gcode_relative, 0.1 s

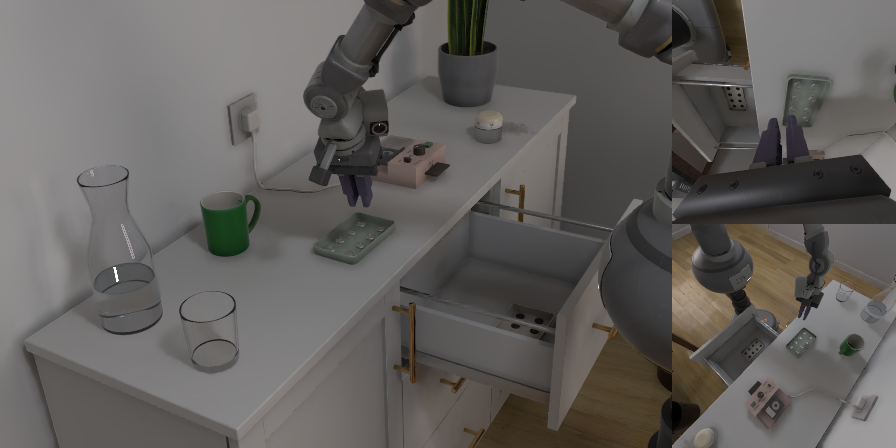R 569 -2 930, 3 -35 -94, 98 22 -5, 13. Camera -45 1057 1533, 47 -75 -47, -86 -51 -5

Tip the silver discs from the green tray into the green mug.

G91 G1 X1.7 Y0.1 Z-12.5 A-0.8 B-0.8 C-3.2 S13.0
